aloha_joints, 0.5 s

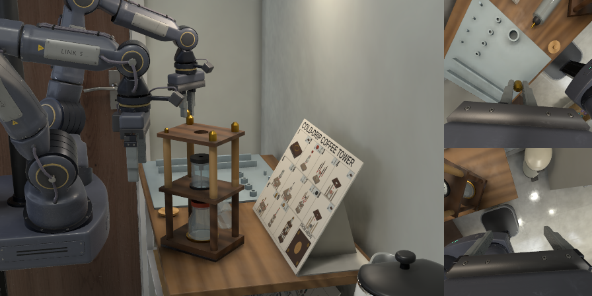R joints -1 -22 -10 119 -24 80 7, 241 -335 293, 0 0 -100, -20 -98 0, 110. L joints -38 18 -46 98 -8 67 -59, 430 271 257, 1 0 -100, -82 -57 -1, 18. Torso joints 506. Base. Camera 172 -1631 712, 18 94 -28, 98 -19 -1
[-0.664, 0.307, -0.808, 1.714, -0.134, 1.164, -1.035, 0.16, -0.026, -0.382, -0.178, 2.085, -0.417, 1.398, 0.129, 1.00, 0.506, 0.000, 0.000, 0.000]

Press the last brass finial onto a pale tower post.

[-0.947, 0.259, -0.703, 1.726, -0.177, 1.309, -0.661, 0.08, -0.026, -0.383, -0.178, 2.086, -0.417, 1.398, 0.128, 1.00, 0.506, 0.000, 0.000, 0.000]
